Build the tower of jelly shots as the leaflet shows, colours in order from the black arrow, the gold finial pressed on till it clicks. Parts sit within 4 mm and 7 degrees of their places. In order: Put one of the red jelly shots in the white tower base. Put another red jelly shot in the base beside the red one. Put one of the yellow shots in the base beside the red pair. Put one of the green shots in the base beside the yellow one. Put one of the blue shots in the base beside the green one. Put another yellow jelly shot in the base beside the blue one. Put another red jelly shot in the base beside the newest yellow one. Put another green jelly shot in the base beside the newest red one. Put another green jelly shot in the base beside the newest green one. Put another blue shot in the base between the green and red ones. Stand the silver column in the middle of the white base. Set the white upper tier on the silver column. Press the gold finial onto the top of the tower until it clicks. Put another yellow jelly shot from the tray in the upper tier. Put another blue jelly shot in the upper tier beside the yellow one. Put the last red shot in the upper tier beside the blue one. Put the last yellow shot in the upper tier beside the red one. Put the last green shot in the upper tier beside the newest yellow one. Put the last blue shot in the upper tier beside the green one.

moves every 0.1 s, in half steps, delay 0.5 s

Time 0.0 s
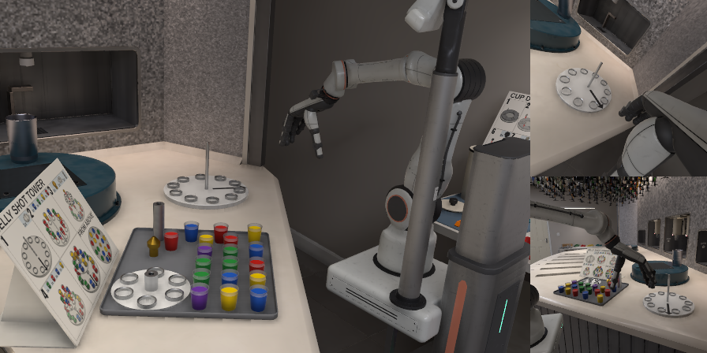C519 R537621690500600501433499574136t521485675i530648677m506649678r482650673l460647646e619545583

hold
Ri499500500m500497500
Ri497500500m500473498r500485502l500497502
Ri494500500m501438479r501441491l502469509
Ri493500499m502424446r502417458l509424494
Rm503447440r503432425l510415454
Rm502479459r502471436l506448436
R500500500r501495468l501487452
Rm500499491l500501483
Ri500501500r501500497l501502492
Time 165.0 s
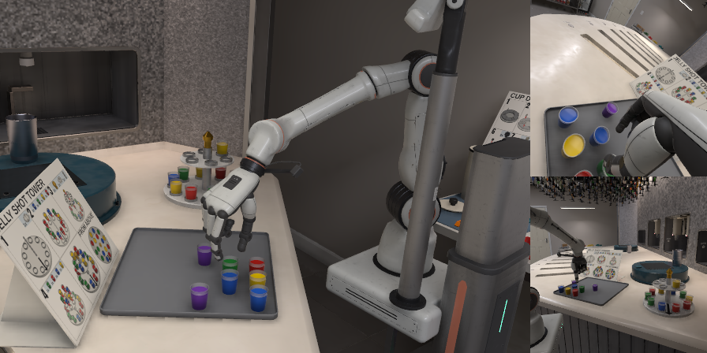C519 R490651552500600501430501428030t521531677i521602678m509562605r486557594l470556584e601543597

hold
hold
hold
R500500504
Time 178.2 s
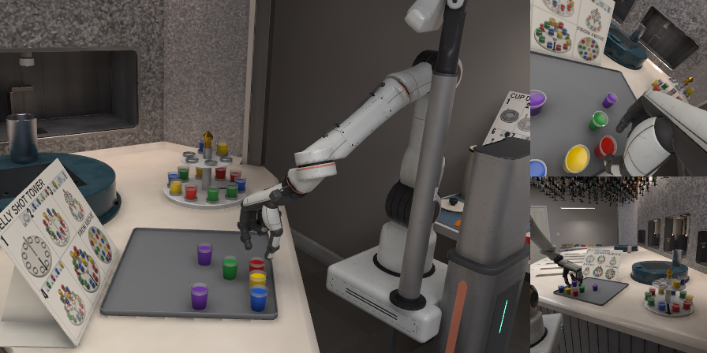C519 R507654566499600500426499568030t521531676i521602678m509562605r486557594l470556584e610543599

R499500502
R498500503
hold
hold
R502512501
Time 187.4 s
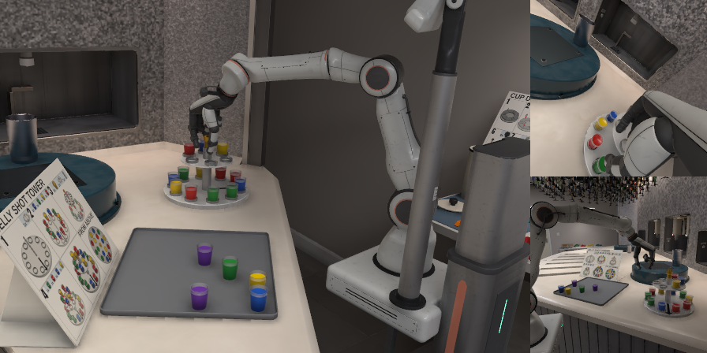C519 R460621669498600501432498574030t521531676i521602678m509562605r486557594l470556585e583547609

R540514400499492497500
R540516400498494499500
R539518402497494498500
R539520402497492498500
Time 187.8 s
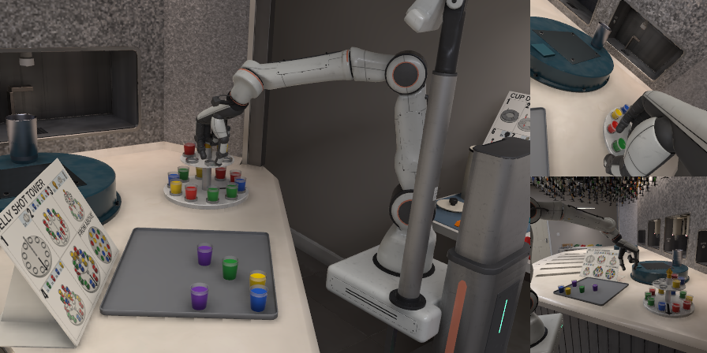C519 R469623647498600501429498570030t521531676i521602678m509562605r486557594l470556585e597544602

R539522402497492498500
R539524402497494498500
R539526402497494498500
R538526403497494498500
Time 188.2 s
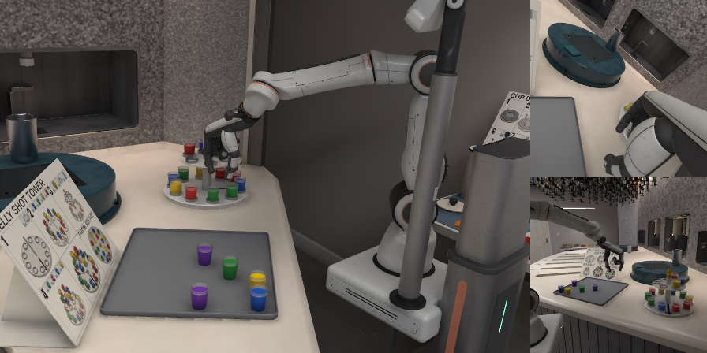C519 R478627624498600501425498566030t521531676i521602678m509562605r486557594l470556585e608543599

R538528403497494498500
R535530404497494498500
R535532404498494496500
R537534405498494496500
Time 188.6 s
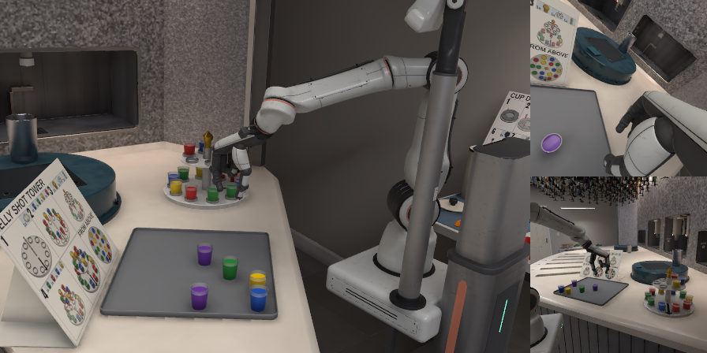C519 R486632603498600501422498562030t521531676i521602678m509562605r486557594l470556585e616543599

R537534405497494498500
R538536403497494498500
R536536407
R533536412497496498500
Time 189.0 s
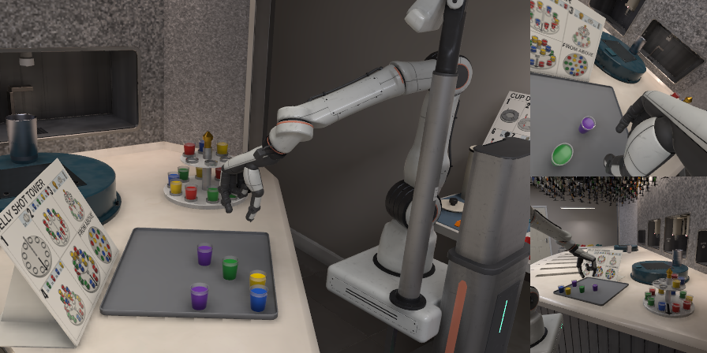C519 R495639581499600501419499559030t521531676i521602678m509562605r486557594l470556585e616543601

R526534429497496498500
R519528448
R510520473497498498500
R504512490
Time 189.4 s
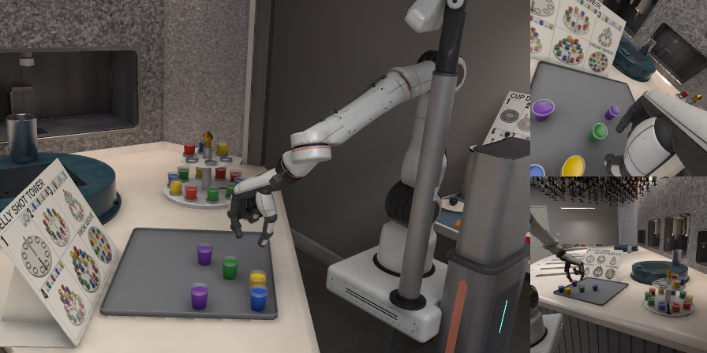C519 R503647560499600501417499556030t521531676i521602678m509562605r486557594l470556585e612543600

hold
hold
R499498502
hold
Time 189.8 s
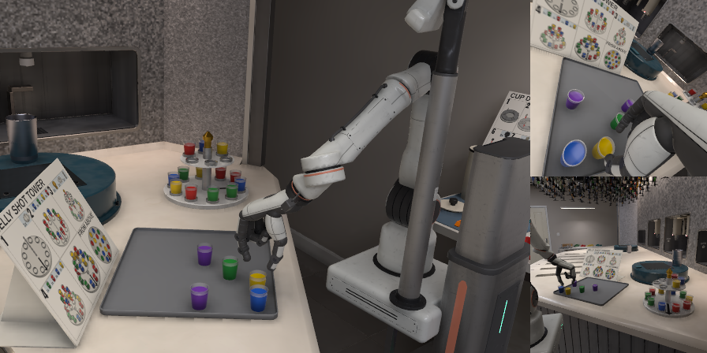C519 R508654548499600500416499555030t521531676i521602678m509562605r486557594l470556585e607543596

hold
hold
R499500502
R498500503
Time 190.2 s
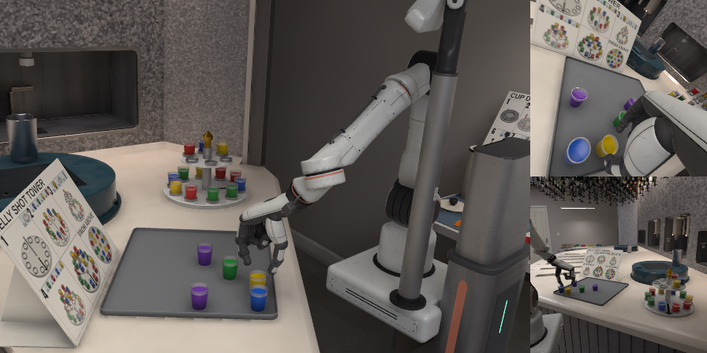C519 R508655548500600499416500554030t521531676i521602678m509562605r486557594l470556585e607543596

hold
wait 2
R502512501
R502524501
R502530501
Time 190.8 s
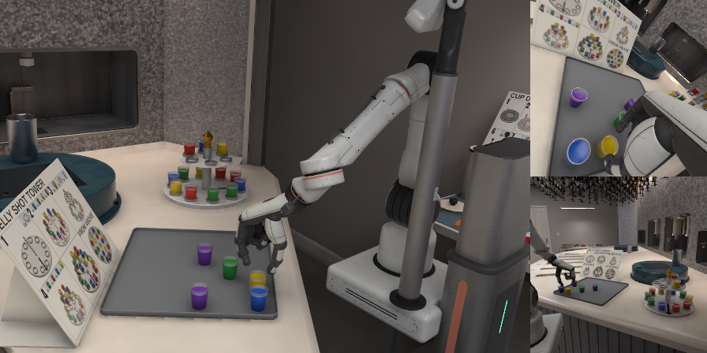C519 R507655548500600499416501554030t521531676i521602678m509562605r486557594l470556585e606543596

R502530504t500502501i500496500
R502524504t500504501i500494500
R502512501t500504500i500494500
R502506501t500506500i500494500
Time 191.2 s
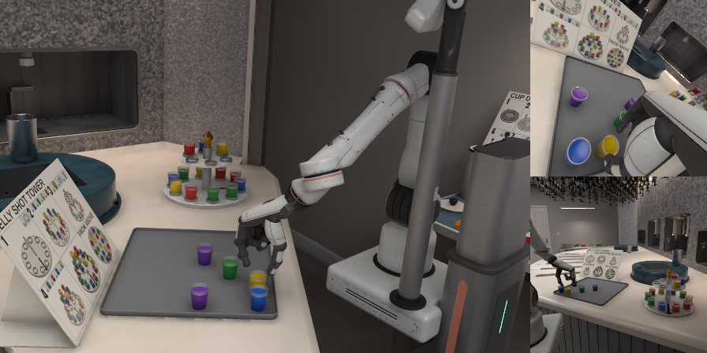C519 R507657548500600499416500554030t521531676i521602678m509562605r486557594l470556585e605543595

Rt500505500i500494500
Rt500500499i500498500
Rt500504498i500494498m500500499r500500499l500500499
Rt501509498i501490497m500500495r500500496l500500496
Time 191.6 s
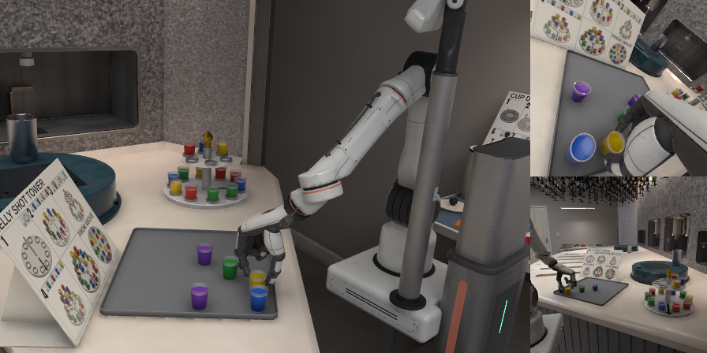C519 R507663548500600499416501554024t521535677i522597678m509562605r486557594l470556585e603543593

Rt501513498i502487497l501500496
Ri502489497m500500495r500500496l501501496
R499494502t501513497i501488497m500500496r500500496l501501496
R499488502m500500496r500501496
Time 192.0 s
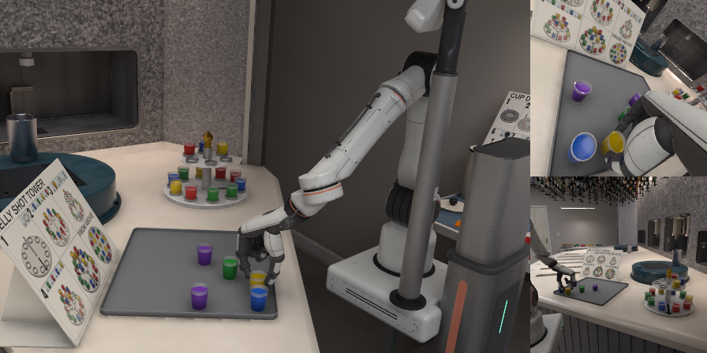C519 R507663548500600499416500554021t521536676i522595678m509562605r486557594l470556584e603543593

R501470503m500500496r500501496l500501497
R500454507m500500496r500501496l500501497
R493440526m500500496r500501496l500501497
R482438550m500500496r500501496l500501497
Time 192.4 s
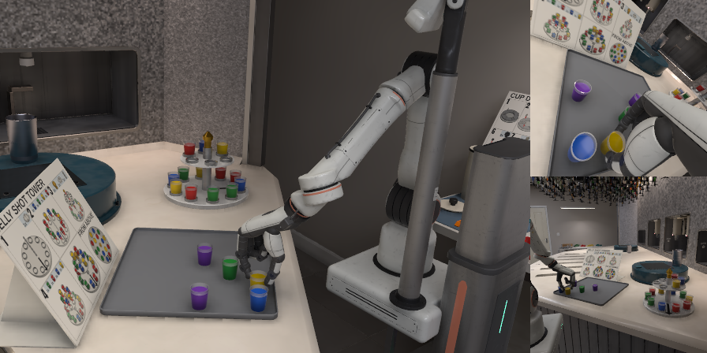C519 R507663548500600499416500554020t521537677i522593678m509562599r486557588l470557579e603543593

R473448573
R465462589m500501497r499502498l500501498
R462470597
R463474600
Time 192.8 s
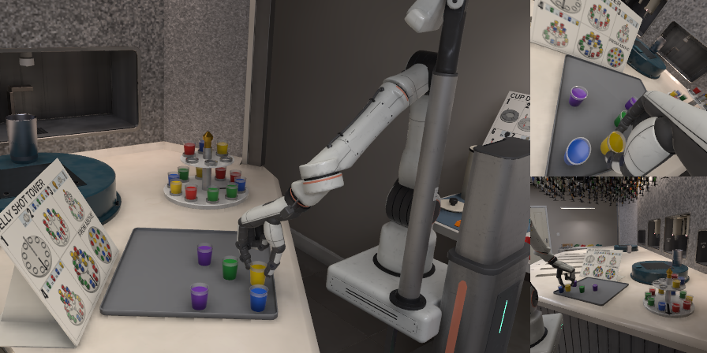C519 R506654551500600499416500554020t522537676i521593678m509562593r486558583l470558575e607543597

R463476600m500501500r500502499
R463478600
R463480600
R463480600
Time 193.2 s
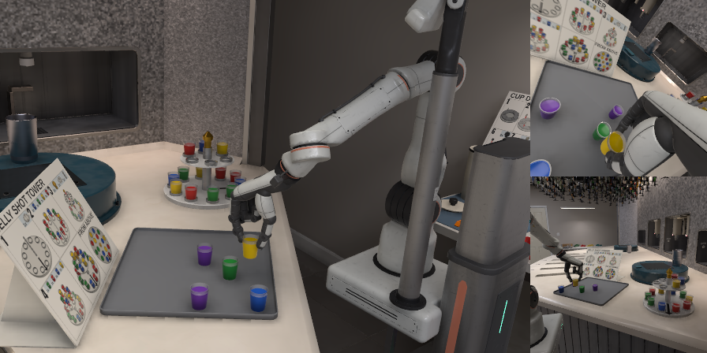C519 R499645569501600498416501554020t522537676i521593678m510563589r486560580l469559572e614543601

R463478600
R464480601
R463480602
R463480600
